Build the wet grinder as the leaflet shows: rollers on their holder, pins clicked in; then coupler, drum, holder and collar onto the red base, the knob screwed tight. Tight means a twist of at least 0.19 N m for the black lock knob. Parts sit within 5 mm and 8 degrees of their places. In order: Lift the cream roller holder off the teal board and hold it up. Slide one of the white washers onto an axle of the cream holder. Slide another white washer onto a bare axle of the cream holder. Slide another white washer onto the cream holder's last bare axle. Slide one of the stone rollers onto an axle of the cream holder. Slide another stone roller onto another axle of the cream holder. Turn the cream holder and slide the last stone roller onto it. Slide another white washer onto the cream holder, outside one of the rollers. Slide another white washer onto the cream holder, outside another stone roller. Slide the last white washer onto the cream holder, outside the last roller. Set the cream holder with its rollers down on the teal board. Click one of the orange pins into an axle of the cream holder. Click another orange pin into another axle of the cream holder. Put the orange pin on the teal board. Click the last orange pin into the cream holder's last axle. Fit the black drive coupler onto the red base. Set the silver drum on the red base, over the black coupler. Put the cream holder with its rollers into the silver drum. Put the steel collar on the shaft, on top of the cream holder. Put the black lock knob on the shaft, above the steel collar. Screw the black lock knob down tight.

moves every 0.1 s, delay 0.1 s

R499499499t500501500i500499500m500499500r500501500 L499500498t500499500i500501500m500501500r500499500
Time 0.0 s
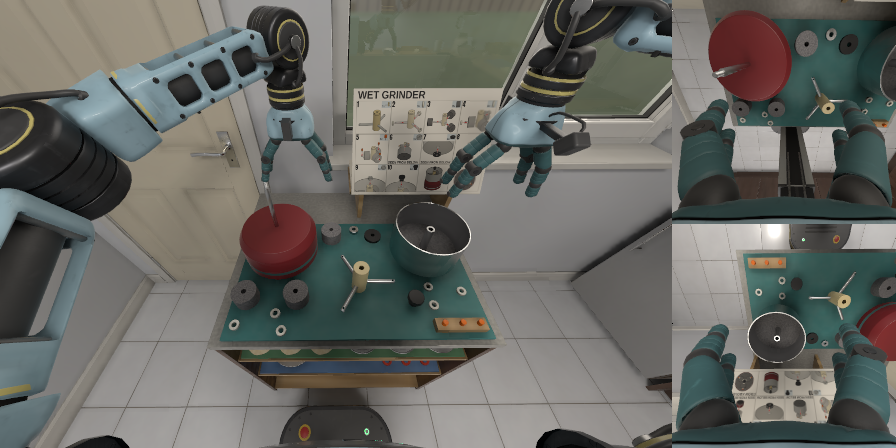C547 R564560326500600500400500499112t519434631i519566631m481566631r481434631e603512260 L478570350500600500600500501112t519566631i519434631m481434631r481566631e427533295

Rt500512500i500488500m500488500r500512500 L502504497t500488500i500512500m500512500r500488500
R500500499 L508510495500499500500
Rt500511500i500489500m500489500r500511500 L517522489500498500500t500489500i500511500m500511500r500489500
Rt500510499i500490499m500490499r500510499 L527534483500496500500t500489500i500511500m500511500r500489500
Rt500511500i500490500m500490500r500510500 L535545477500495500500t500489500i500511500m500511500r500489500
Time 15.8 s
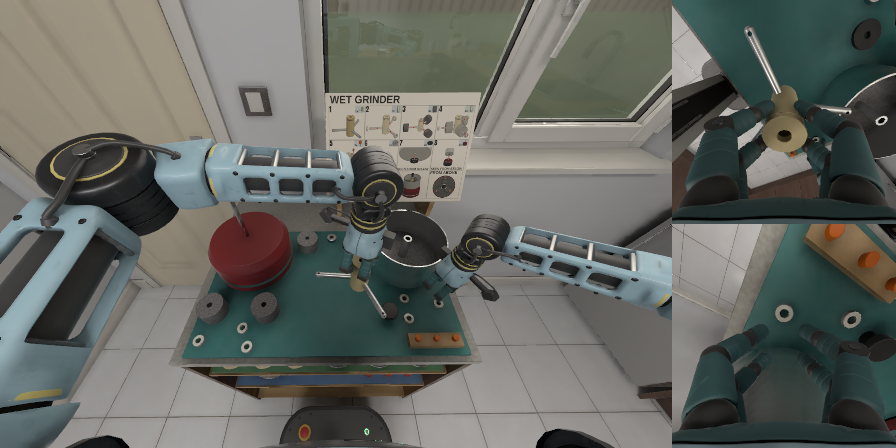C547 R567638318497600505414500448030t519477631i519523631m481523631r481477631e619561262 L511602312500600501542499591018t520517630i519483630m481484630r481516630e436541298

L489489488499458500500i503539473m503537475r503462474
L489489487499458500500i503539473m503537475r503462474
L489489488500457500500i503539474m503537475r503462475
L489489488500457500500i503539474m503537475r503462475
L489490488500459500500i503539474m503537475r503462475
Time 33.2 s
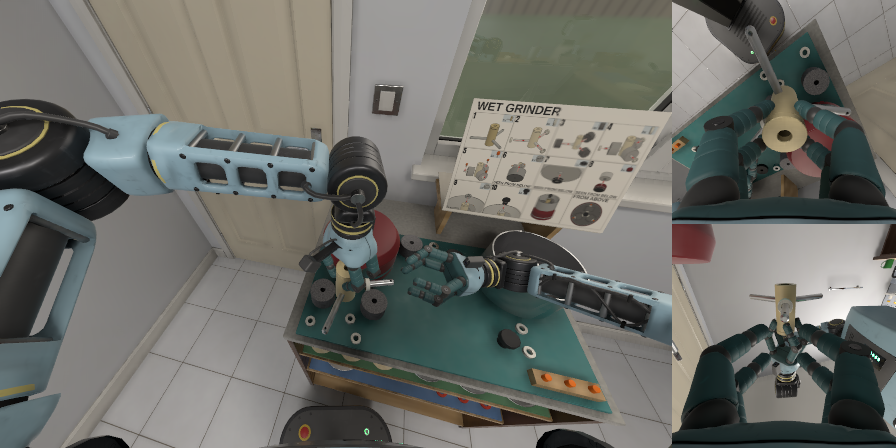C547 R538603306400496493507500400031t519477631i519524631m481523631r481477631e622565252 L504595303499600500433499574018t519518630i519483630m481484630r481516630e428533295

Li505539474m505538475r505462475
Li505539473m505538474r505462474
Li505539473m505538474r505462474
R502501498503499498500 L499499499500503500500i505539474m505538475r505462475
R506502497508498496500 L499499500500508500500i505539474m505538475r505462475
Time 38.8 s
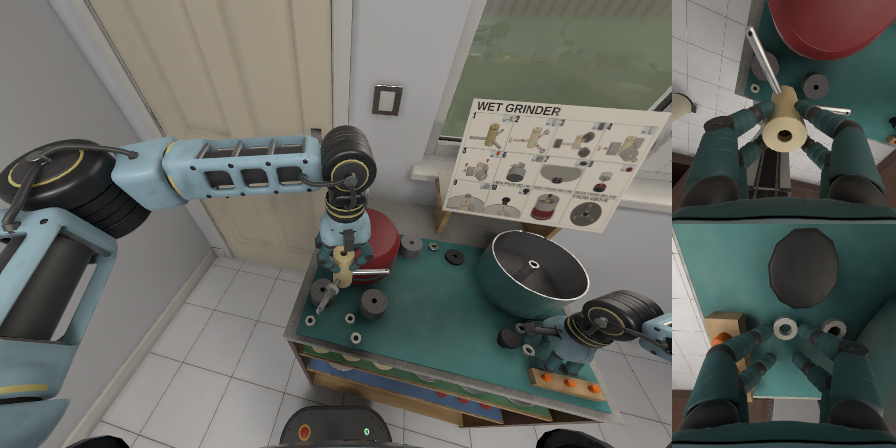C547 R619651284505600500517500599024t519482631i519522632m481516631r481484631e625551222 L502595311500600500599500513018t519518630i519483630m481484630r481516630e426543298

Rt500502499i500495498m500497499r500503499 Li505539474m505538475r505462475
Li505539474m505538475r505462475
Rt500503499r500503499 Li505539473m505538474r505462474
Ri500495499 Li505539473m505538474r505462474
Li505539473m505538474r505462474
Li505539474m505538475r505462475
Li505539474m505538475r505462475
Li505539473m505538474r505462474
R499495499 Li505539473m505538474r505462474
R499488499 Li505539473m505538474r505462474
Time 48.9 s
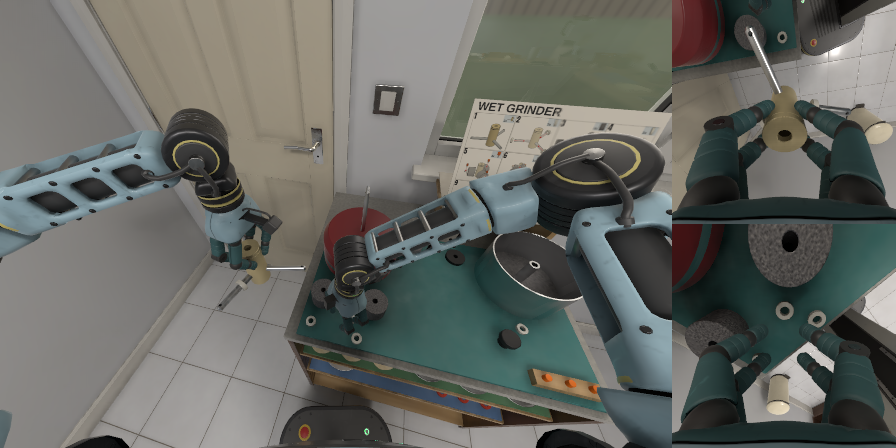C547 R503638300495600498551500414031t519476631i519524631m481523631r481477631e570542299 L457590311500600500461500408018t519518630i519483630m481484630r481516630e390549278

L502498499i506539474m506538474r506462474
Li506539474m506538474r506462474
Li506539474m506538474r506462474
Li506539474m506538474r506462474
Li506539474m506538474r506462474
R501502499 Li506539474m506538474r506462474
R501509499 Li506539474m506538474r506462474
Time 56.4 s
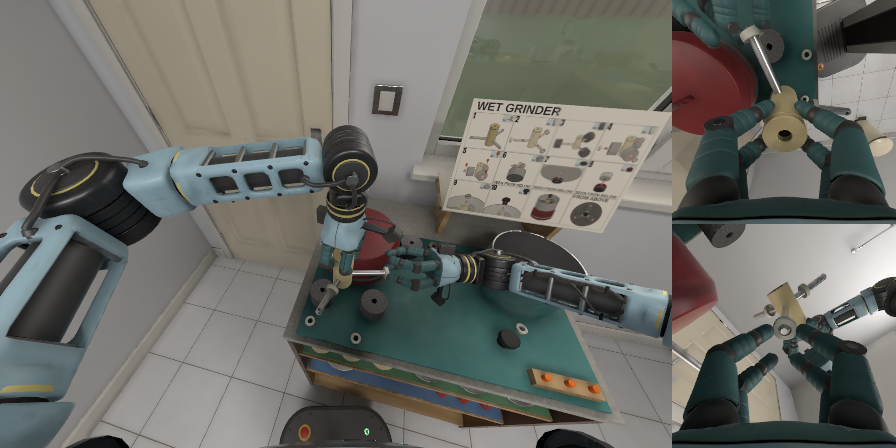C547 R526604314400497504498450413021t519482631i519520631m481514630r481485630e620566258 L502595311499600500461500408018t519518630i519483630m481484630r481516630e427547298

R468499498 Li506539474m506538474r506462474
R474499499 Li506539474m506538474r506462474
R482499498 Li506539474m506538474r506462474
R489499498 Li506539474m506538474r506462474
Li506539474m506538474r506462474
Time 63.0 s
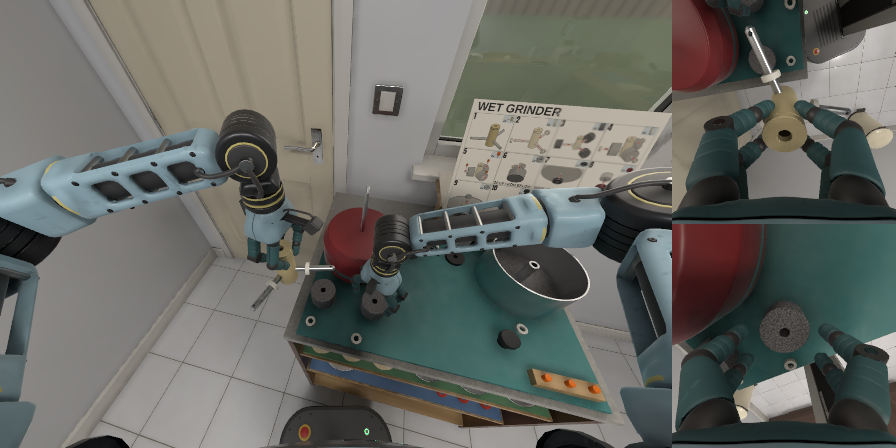C547 R523635311500600500577500436072t519456631i519544631m481544631r481456631e591548292 L472591311500600500461500408018t519518630i519483630m481484630r481516630e400548287

R501511499500499500500 Li506539474m506538474r506462474
R501519499 Li506539474m506538474r507462474
R502525499 Li507539474m506538474r507462474
R501526499 Li507539474m506538474r507462474
R501524499501500500500 Li507539474m506538474r507462474
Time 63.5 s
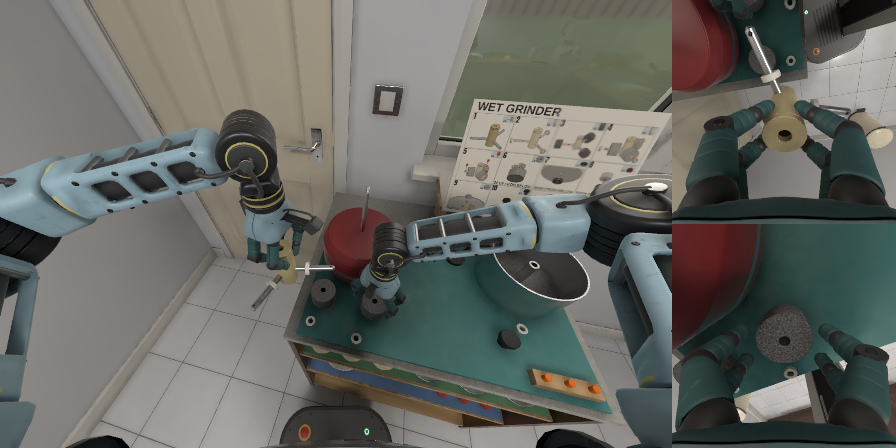C547 R524642311500600499578500437072t519456631i519544631m481544631r481456631e589552293 L472591311500600500461500408018t519518630i519483630m481484630r481516630e400548287

R500517499 Li507539474m506538474r507462474
R501512499 Li507539474m506538474r507462474
Li507539474m506538474r507462474
R500503499 Li507539474m506538474r507462474
Li507539474m506538474r507462474
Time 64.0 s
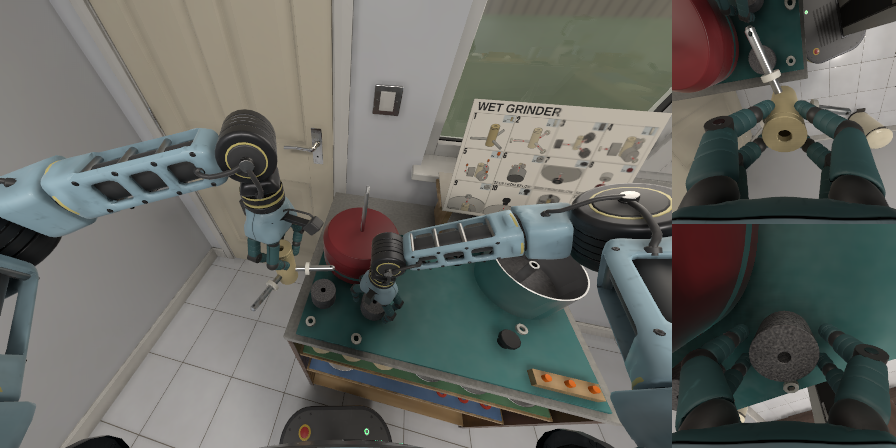C547 R524647311500600500578500437072t519456631i519544631m481544631r481456631e588555294 L472591311500600500461500408018t519518630i519483630m481484630r481516630e400548287

Rt500507500i500493500m500493500r500506500 Li507539474m507538474r507462474
Rt500512500i500488500m500488500r500511500 Li507539474m507538474r507462474
Rt500512500m500488500r500511500 Li507539474m507538474r507462474
Rt500506500i500489500m500489500r500511500 Li507539474m507538474r507462474
Rt500501500i500499500m500499500r500500499 Li507539474m507538474r507462474
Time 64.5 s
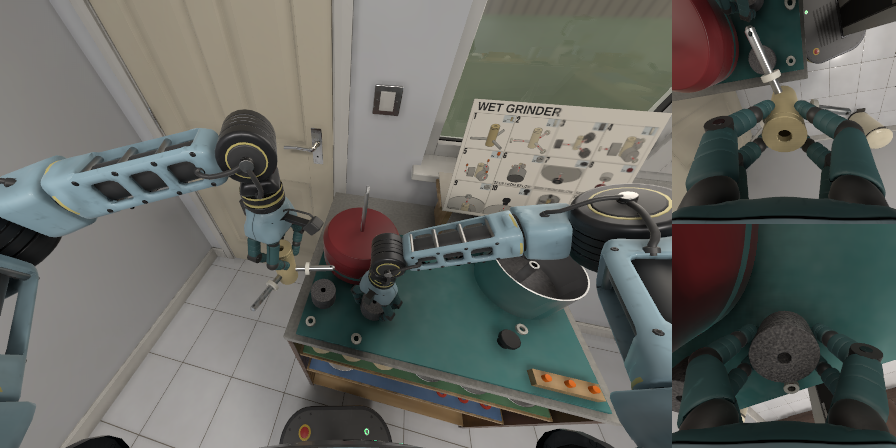C547 R524647311500600500578500437055t519465631i519536631m481537631r481464631e588555294 L472591311500600500461500408018t519518630i519483630m481484630r481516630e400548287

Rt500513498i500481497m500481497r500518497 Li507539474m507538474r507462474
Rt500525494i500465489m500464489r500535489 Li507539474m507538474r507462474
Rt500532489i500454480m500453480r500546481 Li507539474m507538474r507462474
Li507539474m507538474r507462474
Li507539474m507538474r507462474
Rt499529490 Li507539474m507538474r507462474
Li507539474m507538474r507462474
Li507539474m507538474r507462474
Li507539474m507538474r507462474
Li507539474m507538474r507462474
R500495499 Li507539474m507538474r507462474
R500489499 Li507539474m507538474r507462474
R500477499 Li507539474m507538474r507462474
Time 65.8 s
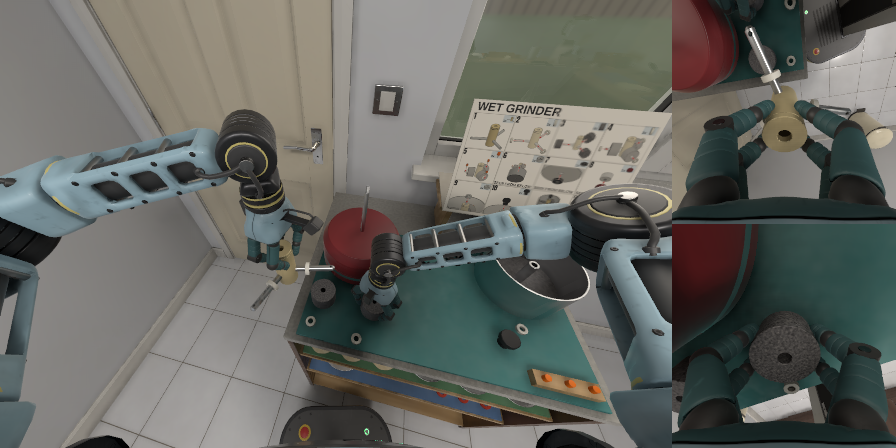C547 R524647311500600500578500437050t520468630i519534631m481535631r481467631e588554293 L472591311500600500461500408018t519518630i519483630m481484630r481516630e400548287

R500464499 Li507539474m507538474r507462474
R501453499 Li507539474m507538474r507462474
R501448498499501502500 Li507539474m507538474r507462474
R503452498498505507500e520481485 Li507539474m507538474r507462474
R506459499497509514500 Li507539474m507538474r507462474
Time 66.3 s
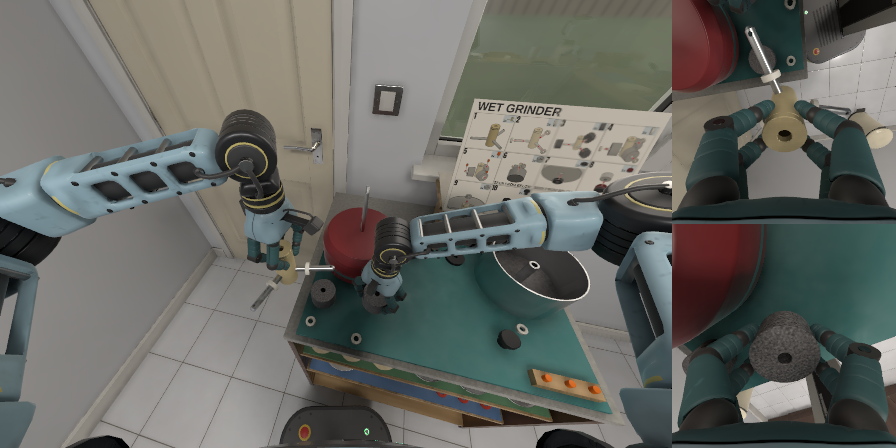C547 R524632311499600500577501436050t520468630i519534631m481535631r481467631e594547290 L472591311500600500461500408018t519518630i519483630m481484630r481516630e400548287

R510469500496514521500 Li507539474m507538474r507462474
R514477500495518527500 Li507539474m507538474r507462474
R516483499494521531500 Li507539474m507538474r507462474
R516485499492521533500 Li507539474m507538474r507462474
R516486499489521534500 Li507539474m507538474r507462474
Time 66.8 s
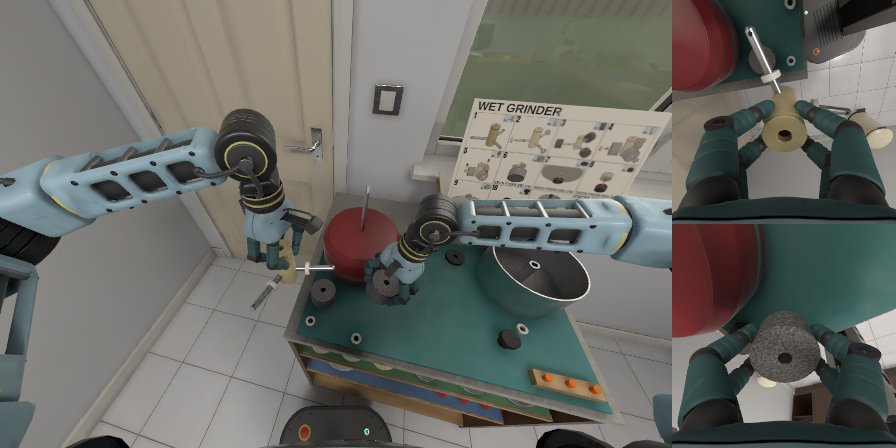C547 R527622311471596497562516423050t520468630i519534631m481535631r481467631e608548278 L472590311500600500461500408018t519518630i519483630m481484630r481516630e400548287

R516487500487520534500 Li507539474m507538474r507462474
R516488501485519534500 L503500499i507539474m507538474r507462474
R516488501484518534500 L509500499i507539474m507538474r507462474
R516488501483517535500i501455481m501455481r501543482 L520502499i507539474m507538474r507462474
R516489500482516535500i501455481m501455481r501543482 L531504499i507539474m507538474r507462474
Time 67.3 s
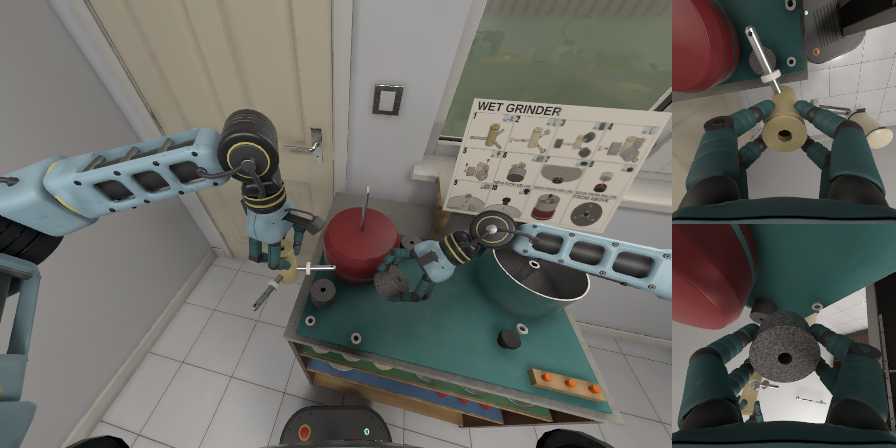C547 R532616311427568495526521406050t520468630i519534631m481535631r481467631e622558257 L474591311500600500461500408018t519518630i519483630m481484630r481516630e403548288

R516489500481514534500i501455481m501455481r501543482 L542505498i507539474m507538474r507462474
R515489501479512534500i501455480m501455480r501543482 L548506498i507539474m507538474r507462474
R514489501479509533500i501455480m501455480r501543482 L550506499i507539474m507538474r507462474e545497518
R513489501479507532500i501455480m501455480r501543482 L549507499i507539474m507538474r507462474e544497515
R510490501482506528500i501455481m501455481r501543482 L542505499i507539474m507538474r507462474
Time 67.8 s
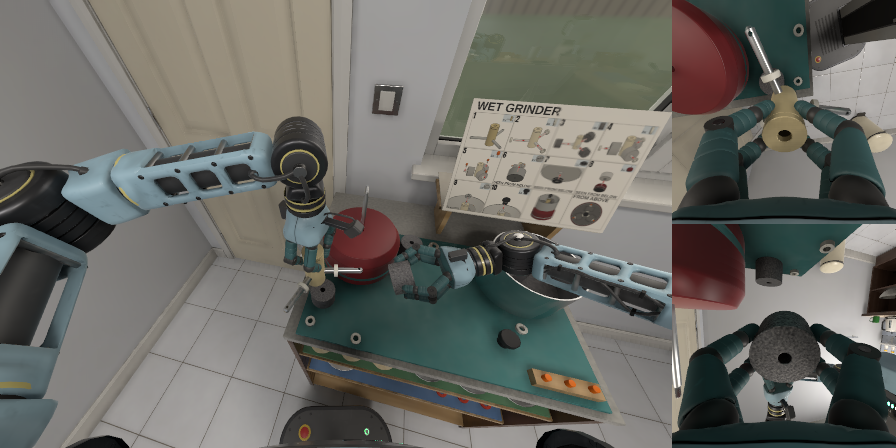C547 R537611311405530496505502400050t520468630i519534631m481535631r481467631e622561252 L489593311500600499461499408018t519518630i519483630m481484630r481516630e415548295

R508492500486505522500i501455481m501455481r501543482 L533504498i507539474m507538474r507462474
R504494499491503515500i501455481m501455481r502543482 L520502498i507539474m507538474r507462474
Ri502455481m502455481r502543482 L510500498i507539474m507538474r507462474
Ri502455480m502455480r502543481 Li507539474m507538474r507462474
Rt498528491i502455480m502455480r502543482 Li507539474m507538474r507462474
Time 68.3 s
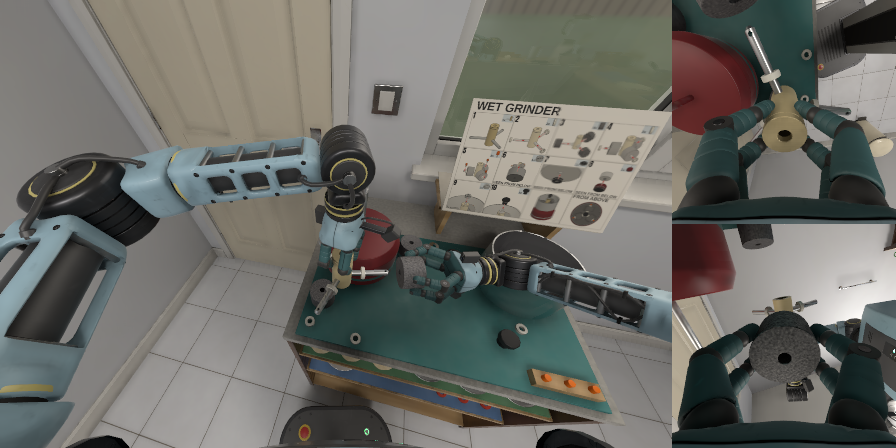C547 R540608311400501499501484401050t520468630i519534631m481535631r481467631e621565254 L502595311500600500461500408018t519518630i519483630m481484630r481516630e426547298

Ri502456481m502455481r502543482 Li507539474m507538474r507462474
Ri502456481m502455481r502543482 Li507539474m507538474r507462474
Ri502455481m502455481r502543482 Li507539474m507538474r507462474
Ri502455481m502455481r502543482 Li507539474m507538474r507462474
Ri502455481m502455481r502543482 L498499498i507539474m507538474r507462474
R498498498i502455481m502455481r502543482 L497498498i507539474m507538474r507462474
Ri502455481m502455481r502543482 Li507539474m507538474r507462474
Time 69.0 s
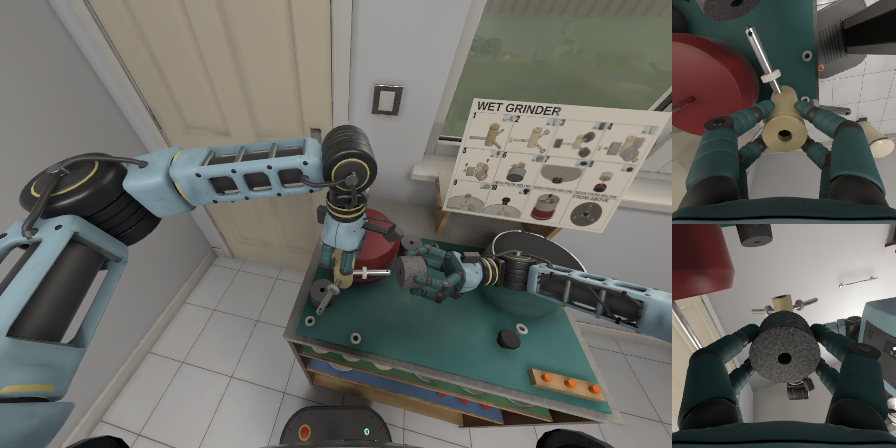C547 R540608311400500499501483401050t519468630i519534631m481535631r481467631e621565254 L502595311500600500461500408018t519518630i519483630m481484630r481516630e427547298

Ri502455481m502455481r502543482 L498498499i507539474m507538474r507462474
Ri502455481m502455481r502543482 Li507539474m507538474r507462474
Ri502455481m502455481r502543482 Li507539474m507538474r507462474
Ri502455481m502455481r502543482 Li507539474m507538474r507462474
R498499499i502455480m502455480r502543482 Li507539474m507538474r507462474
R493499499i502455480m502455480r502543482 Li507539474m507538474r507462474
R489499499i502455480m502455480r502543482 Li507539474m507538473r507462474
